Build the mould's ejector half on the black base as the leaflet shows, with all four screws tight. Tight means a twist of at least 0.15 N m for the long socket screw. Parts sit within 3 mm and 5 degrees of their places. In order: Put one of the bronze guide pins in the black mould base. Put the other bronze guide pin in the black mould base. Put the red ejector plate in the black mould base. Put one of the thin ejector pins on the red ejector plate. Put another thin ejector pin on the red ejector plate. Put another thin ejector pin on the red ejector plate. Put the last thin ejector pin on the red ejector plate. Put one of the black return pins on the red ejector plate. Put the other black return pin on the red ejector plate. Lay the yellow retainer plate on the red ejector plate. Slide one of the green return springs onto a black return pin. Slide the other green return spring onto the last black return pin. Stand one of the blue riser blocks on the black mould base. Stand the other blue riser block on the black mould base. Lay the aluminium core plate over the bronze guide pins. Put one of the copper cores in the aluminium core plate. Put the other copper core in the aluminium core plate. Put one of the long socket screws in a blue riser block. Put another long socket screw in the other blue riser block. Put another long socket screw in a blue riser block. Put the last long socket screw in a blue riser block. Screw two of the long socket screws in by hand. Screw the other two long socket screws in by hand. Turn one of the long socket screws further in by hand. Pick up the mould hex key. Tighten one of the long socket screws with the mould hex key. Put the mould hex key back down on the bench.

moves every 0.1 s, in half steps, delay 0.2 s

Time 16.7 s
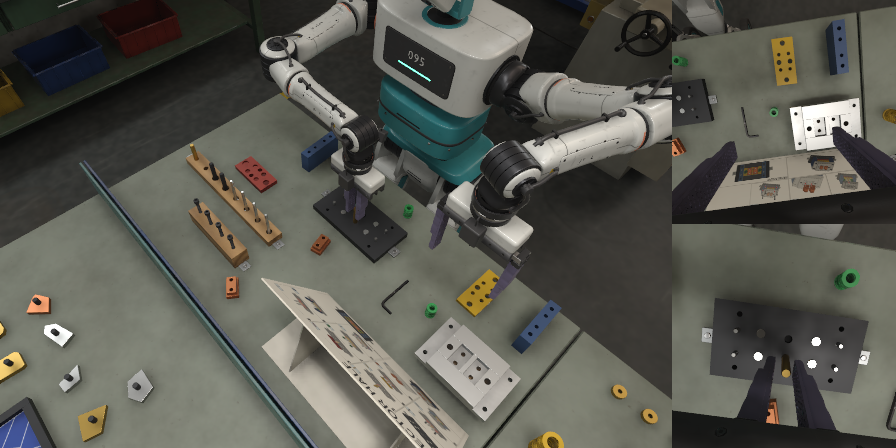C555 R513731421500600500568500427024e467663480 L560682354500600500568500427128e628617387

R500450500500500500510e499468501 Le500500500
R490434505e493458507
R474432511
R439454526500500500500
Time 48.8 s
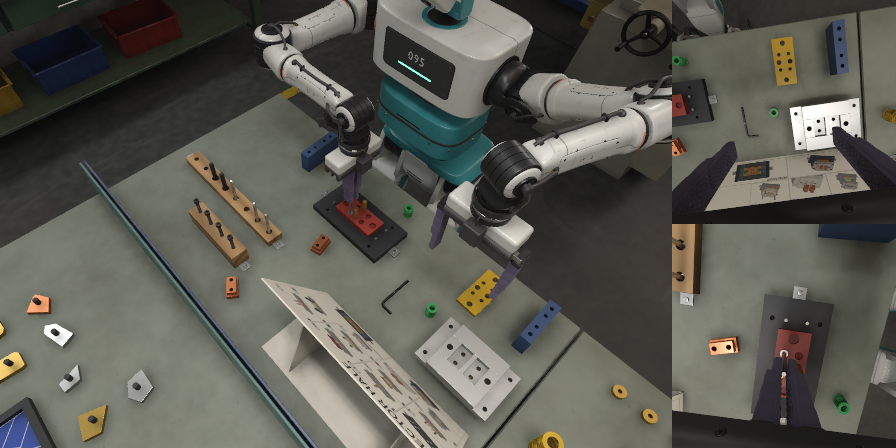C555 R511722425500600500573500568016e464657484 L560682354500600500568500427128e628617387

hold
R500492500
R500468500
R496446499500500500511
R484434497
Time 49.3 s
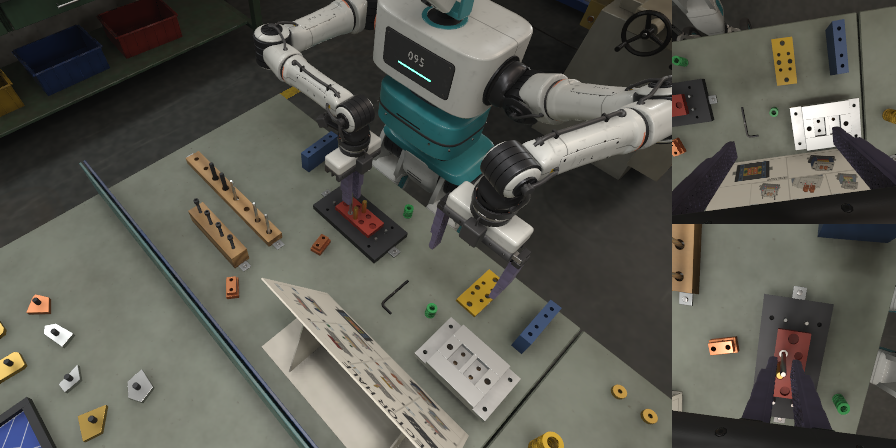C555 R511720425500600500573500568019e464655484 L560682354500600500568500427128e628617387

R461444489
R427476480e487486518
R399504472e482496524
R388516470
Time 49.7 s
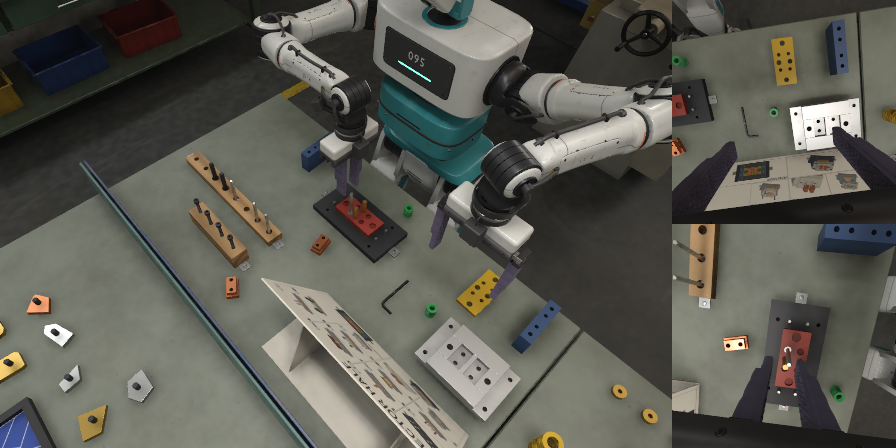C555 R505708423500600500573500568030e463650486 L561682354500600500568500427128e628617387

R386520468
R386520468
R391518469
R402518472
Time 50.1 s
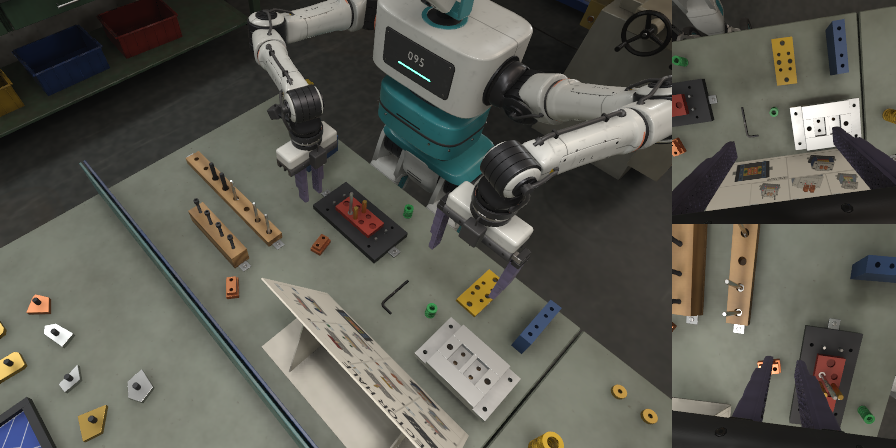C555 R480712417501600501573499568030e461653489 L560682354500600500568500427128e628617387

R424520477
R453524487
R477522493
R493512496
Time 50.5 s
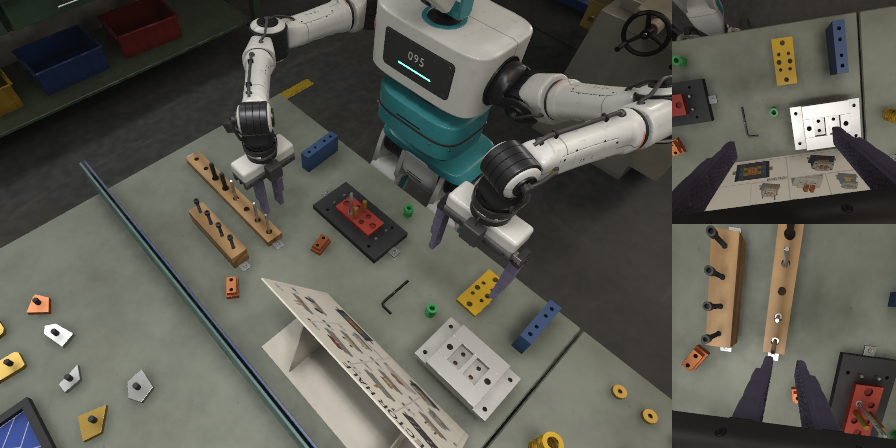C555 R461716412501600501573499568030e462655487 L560682354500600500568500427128e628617387

R499504499
hold
hold
R499518499
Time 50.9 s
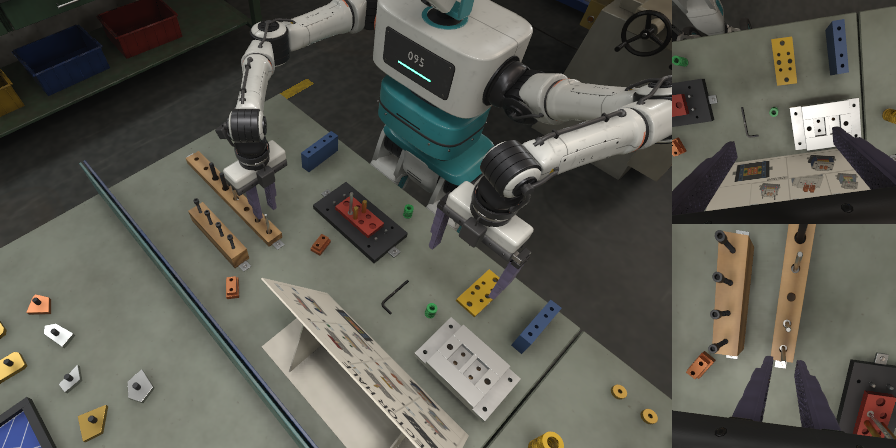C555 R459718412500600500573500568030e462656487 L561682354500600500568500427128e628617387

R499538499499498501500
R499546499e496516507
R500538500500500500470
R500520500
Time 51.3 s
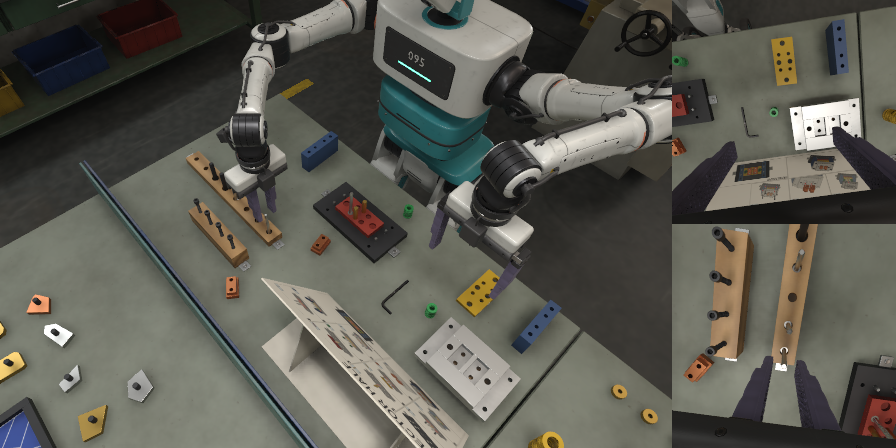C555 R459723412500600500572500569030e462659487 L560682354500600500568500427128e628617387

hold
hold
hold
hold
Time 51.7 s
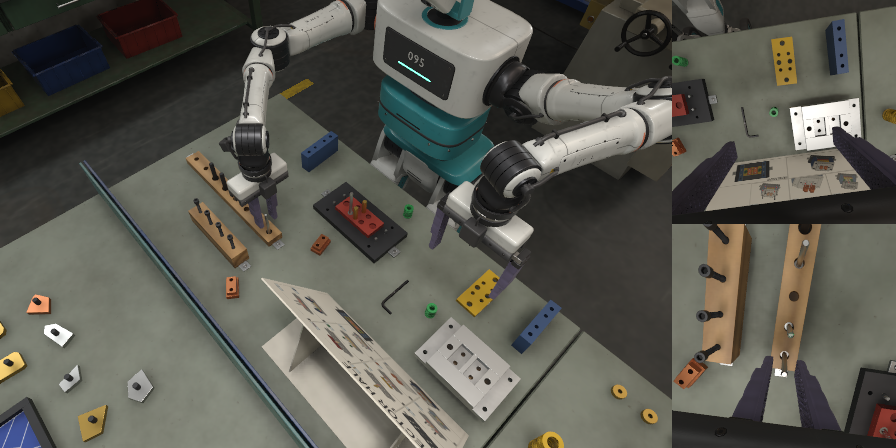C555 R459727412500600500573500569018e462660487 L560682354500600500568500427128e628617387

R500498500
R500482500
R500462500
R504450501
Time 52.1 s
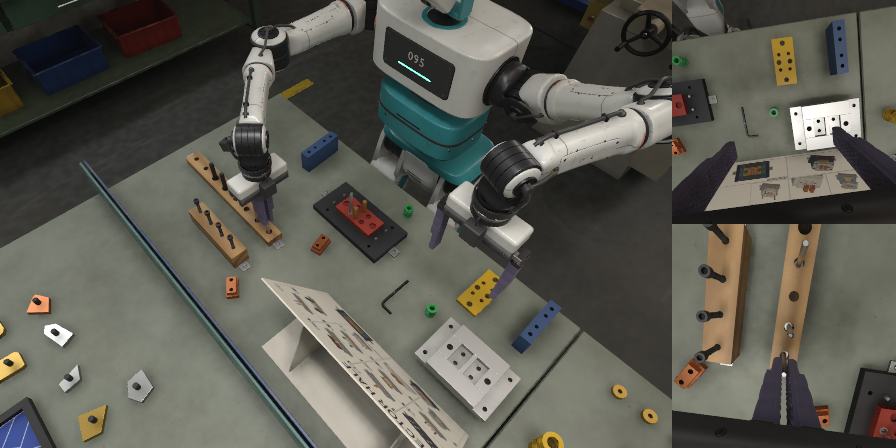C555 R459727412500600500573500569007e462660487 L560682354500600500568500427128e628617387

R511448502
R536456505
R561462506
R590470510e503480500
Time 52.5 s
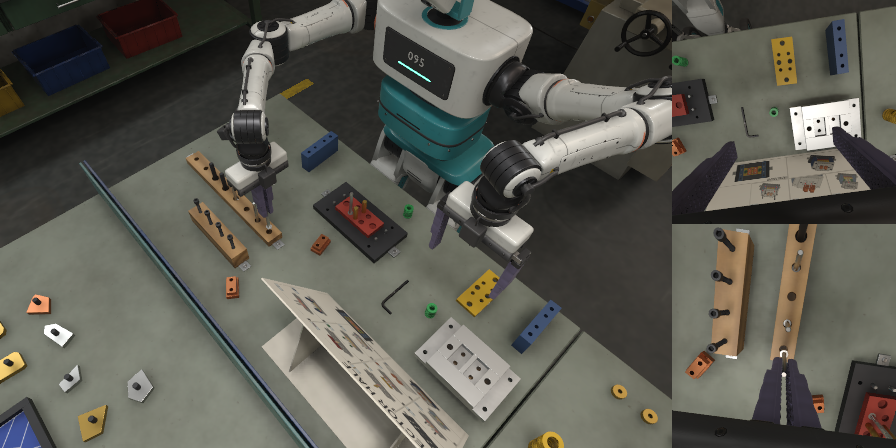C555 R461716412500600500573500569007e462655487 L560682354500600500568500427128e628617387

R610474512e508478494
R618478515
R620480513
R620480513
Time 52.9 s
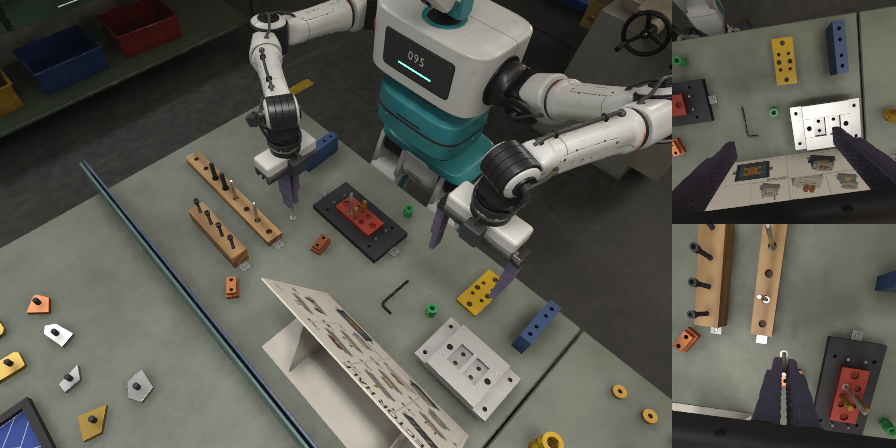C555 R482710414499600499573501569007e463651486 L560682354500600500568500427128e628617387

R618482515
R606490514
R587504511e530496473
R554532505e516506485
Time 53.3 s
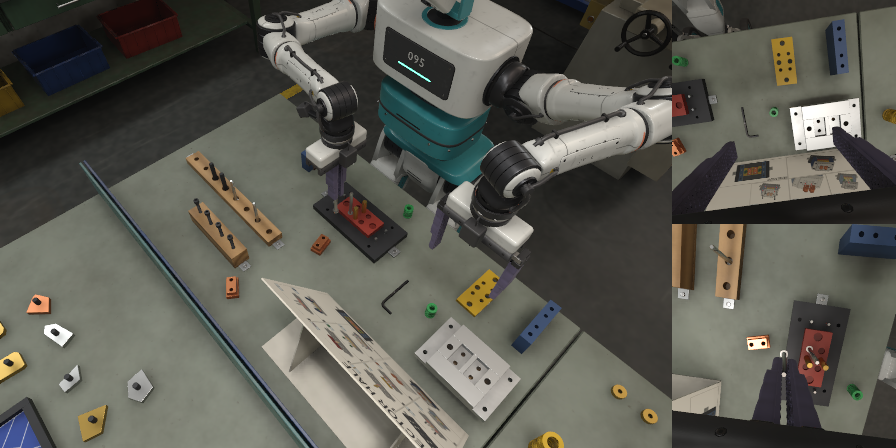C555 R507706417499600500573501569007e470649479 L561682354500600500568500427128e628617387

R524554503
R507556501
R501542499
R499522499
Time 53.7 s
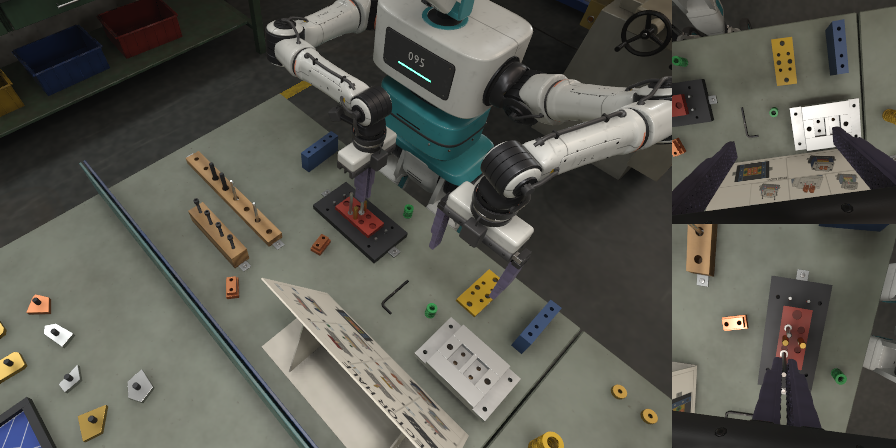C555 R517714418499600500573500569007e472652477 L561682354500600500568500427128e628617387

hold
hold
hold
R500502500
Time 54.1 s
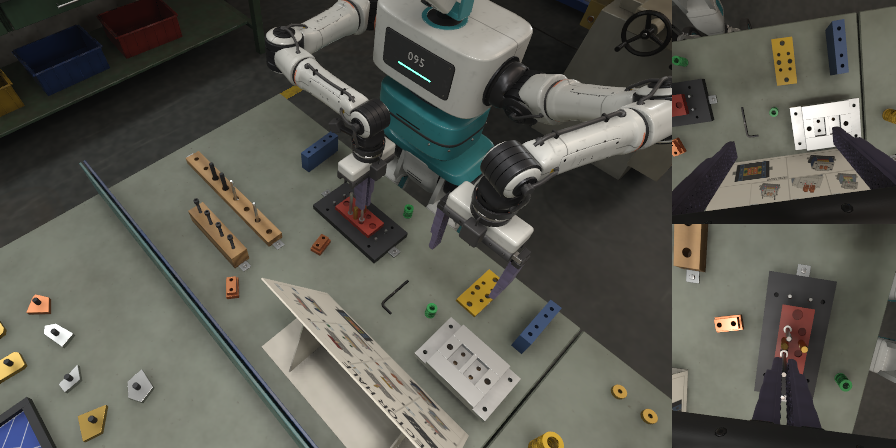C555 R517718418500600500573500569007e472654477 L560682354500600500568500427128e628617387

R499506501
R499510501
R500508500
R500508500
R500508500
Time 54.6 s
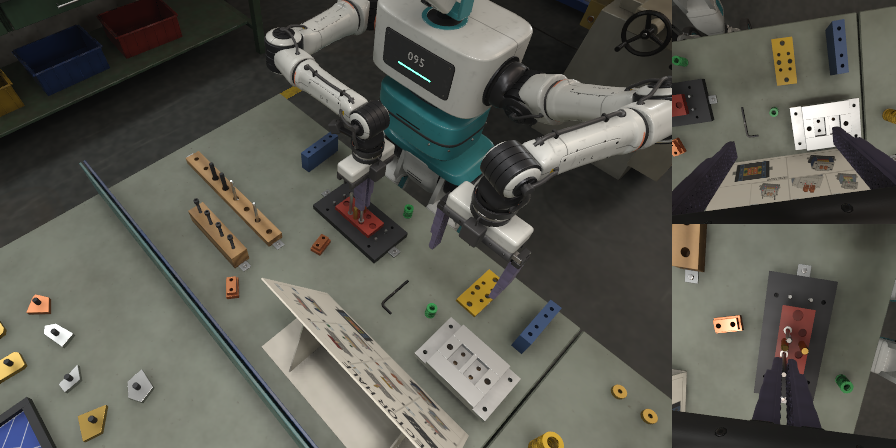C555 R517720418500600500573501569007e471655477 L560682354500600500568500427128e628617387

R500508500
R500508500
R500506500
hold
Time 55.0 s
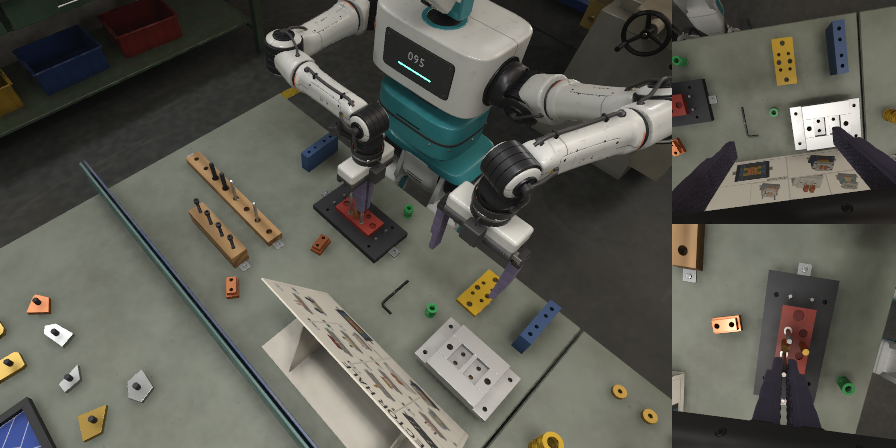C555 R517721418500600500573500569007e471656477 L560682354500600500568500427128e628617387

R500502500
hold
hold
R500502500500500500512
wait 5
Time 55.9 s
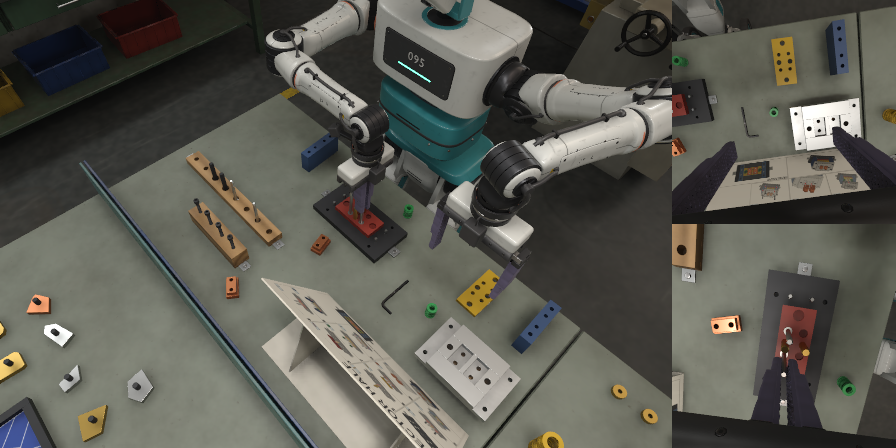C555 R517722418500600500573500569019e471656477 L560682354500600500568500427128e628617387

R500486500
R500462500
R492440503500504500511
R478430507500508500500
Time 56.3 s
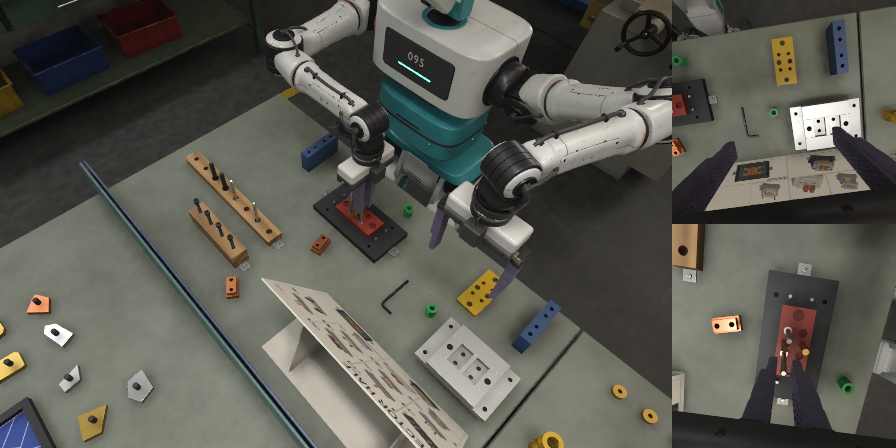C555 R517718418500600500573500569019e471654477 L560682354500600500568500427128e628617387

R447448512500518500500
R408480519500532500500e452486551
R385504526501542499500
R378512528501546499500
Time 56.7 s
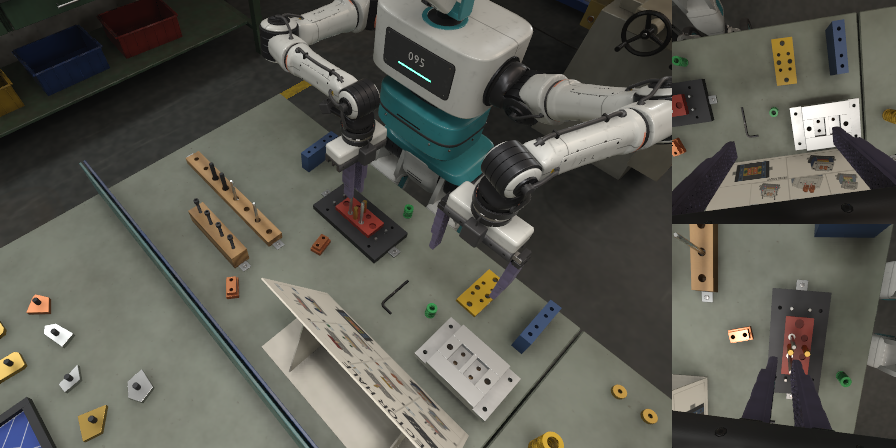C555 R506708421499600499582501558019e465649484 L561682354500600500568500427128e628617387

R378514528500544500500
R378514528500544500500
R378512528501544501500
R378512528501544501500e474502550
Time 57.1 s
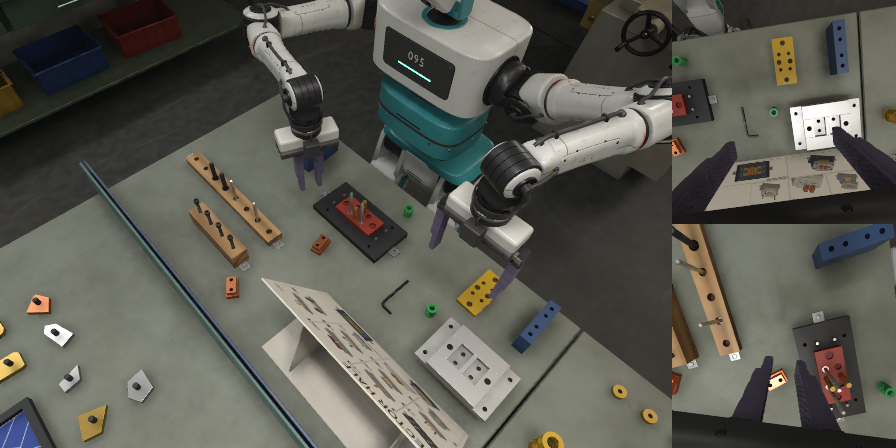C555 R479710427501600499596500527030e455652498 L561682354500600500568500427128e628617387

R378512528500544500500e478500545
R377512527499544501500e482502541
R384512528500542503500
R395510524501538501500
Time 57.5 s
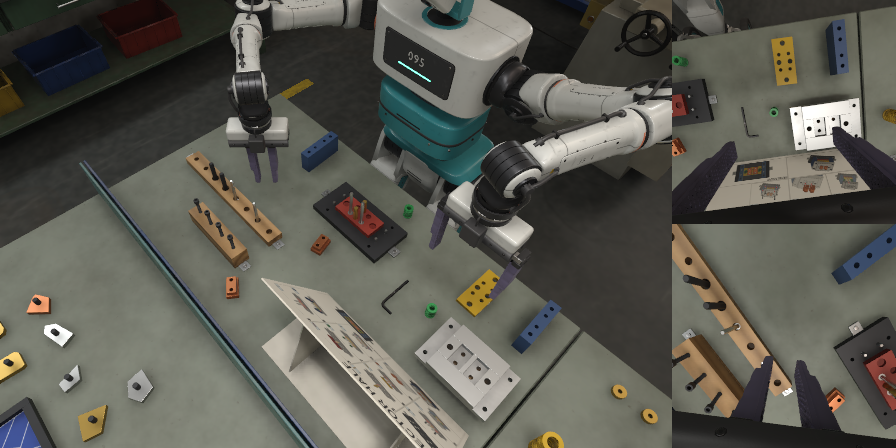C555 R453713434501600499600499493030e450653509 L561682354500600500568500427128e628617387

R422514519500528500500
R454522510499516501500
R480520504500508503500
R493510502
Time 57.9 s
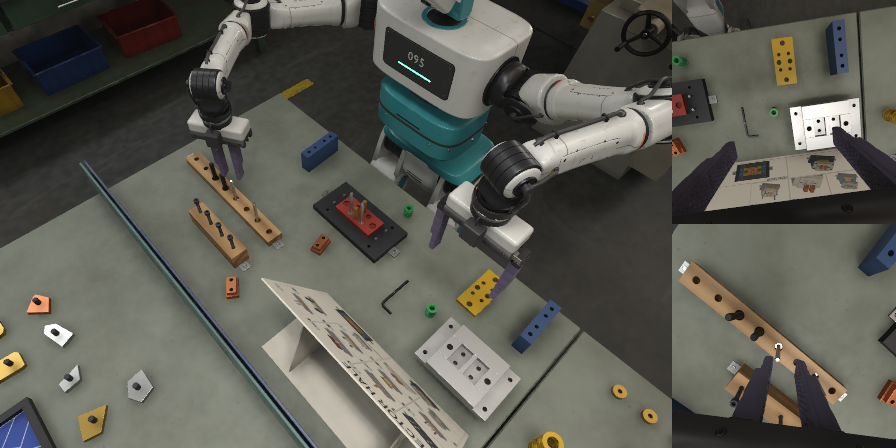C555 R435716438501600499596499472030e449655512 L560682354500600500568500427128e628617387

hold
hold
R501520499
R503540497
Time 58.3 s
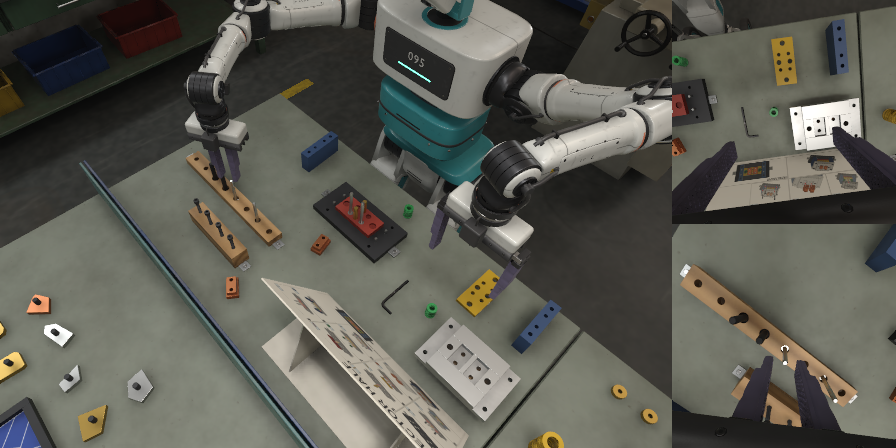C555 R435718438500600500596500471030e449656512 L560682354500600500568500427128e628617387

R501546499
R500538500500500500470
R500522500
R500508500
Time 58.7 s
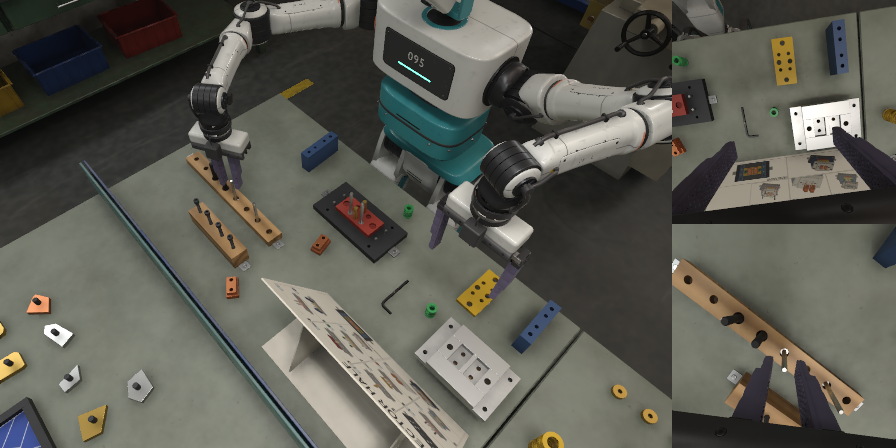C555 R435726438500600500596500471030e448660512 L560682354500600500568500427128e628617387

hold
R500500500
R500500500
R500496500
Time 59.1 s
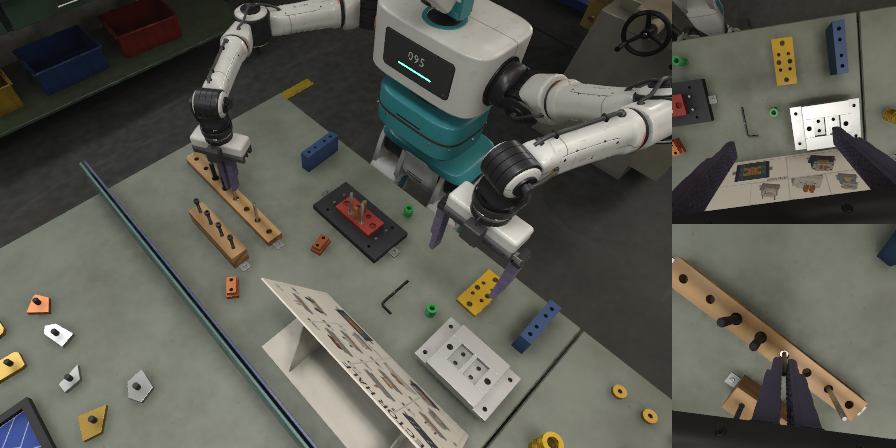C555 R435727438500600500596500471007e448660512 L560682354500600500568500427128e628617387

R500480500
R500462500
R503450500e501470501
R506446500
R523448499
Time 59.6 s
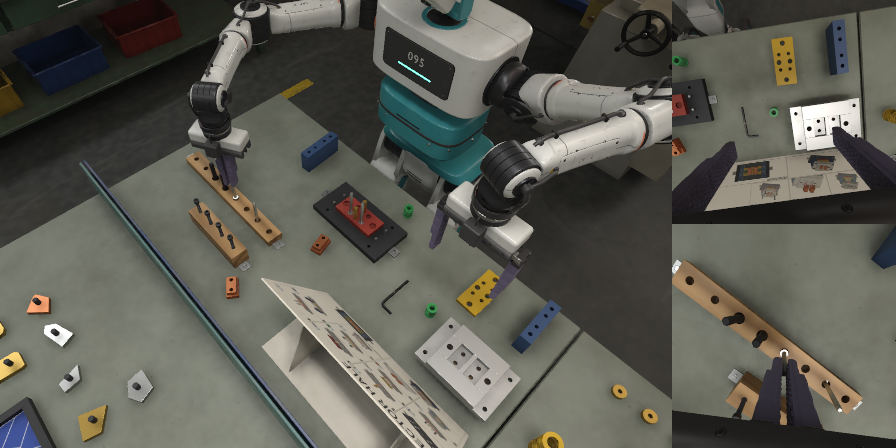C555 R435720438500600500596500471007e448657512 L560682354500600500568500427128e628617387

R544452496
R576460493
R606468490
R620472489e509484481
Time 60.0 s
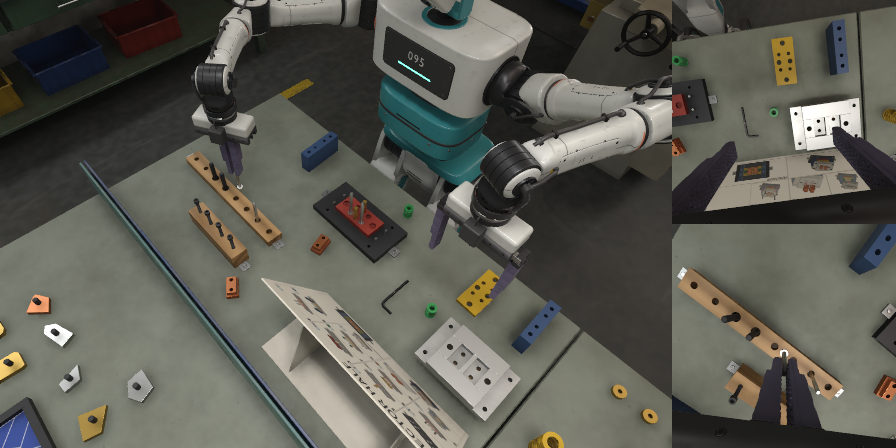C555 R445710437499600500596501471007e449652512 L560682354500600500568500427128e628617387

R623472489e514476472
R623472489
R623474489
R623474489
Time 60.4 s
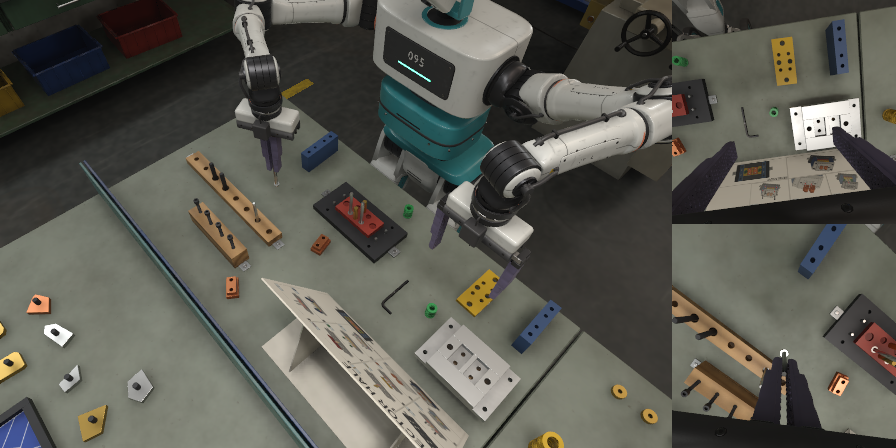C555 R471704434499600500596501471007e452648506 L560682354500600500568500427128e628617387

R623472489500498497500
R623472489
R620476489e545474444
R603492490e543476452
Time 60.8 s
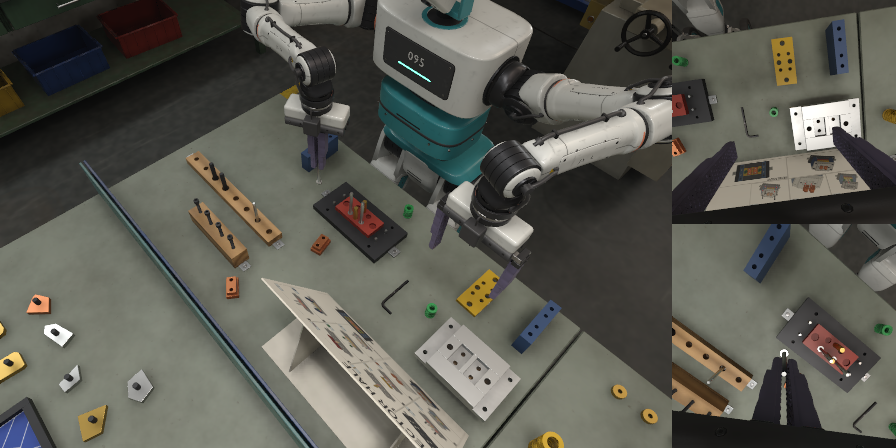C555 R497698431499600500596501471007e459643494 L560682354500600500568500427128e628617387

R579512493e533492463
R547540496e514520475
R518562498e499532489
R503572500
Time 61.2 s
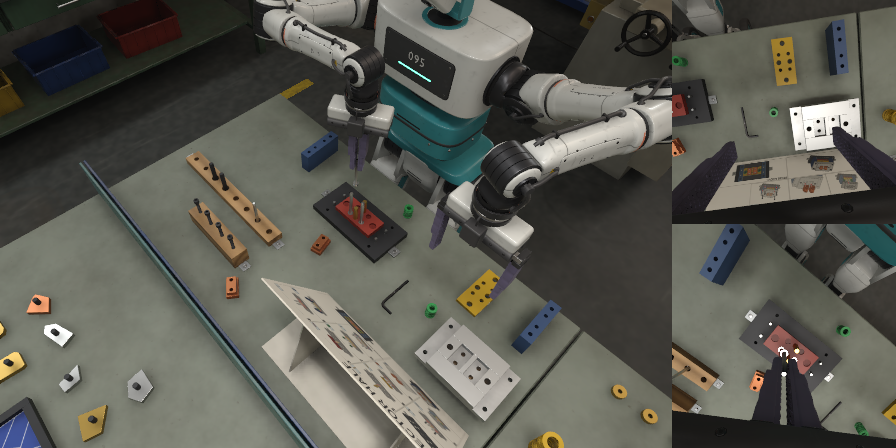C555 R515700429499600500596501471007e466642485 L561682354500600500568500427128e628617387

R499570499
R500558500
R500542500
R499522501
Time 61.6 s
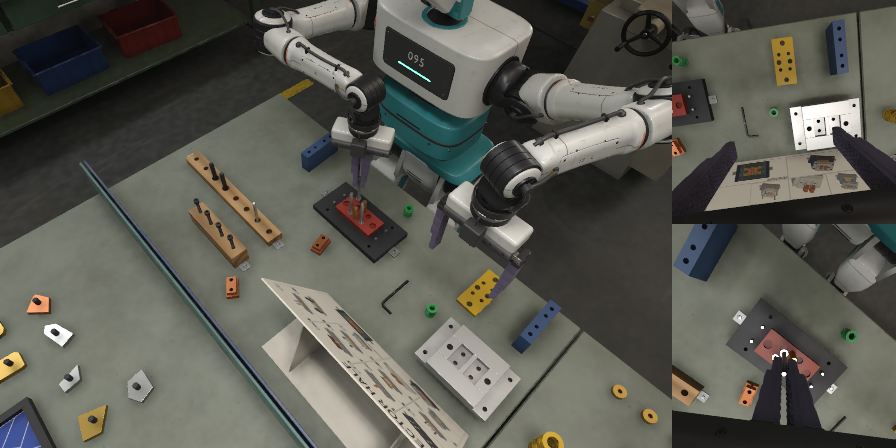C555 R515715429500600500596500471007e465650485 L560682354500600500568500427128e628617387

hold
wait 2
R499500499
R499506499
R500510500
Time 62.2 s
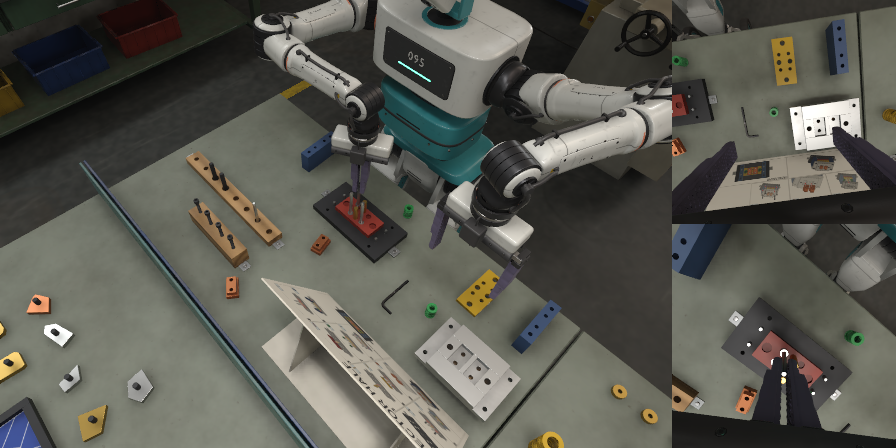C555 R515718430500600500596500471007e464651485 L560682354500600500568500427128e628617387

R500508500
R500508500
R500508500
R500508500
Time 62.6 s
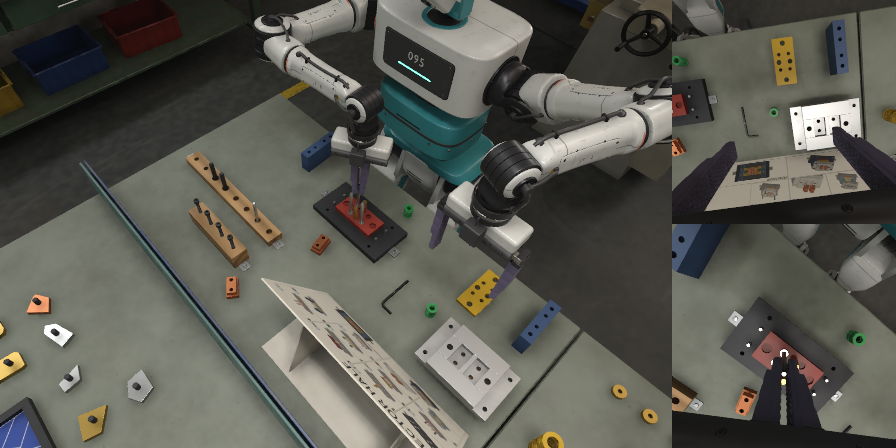C555 R515720429500600500596500471007e464652485 L560682354500600500568500427128e628617387

R500508500
R501506501
hold
R500500500
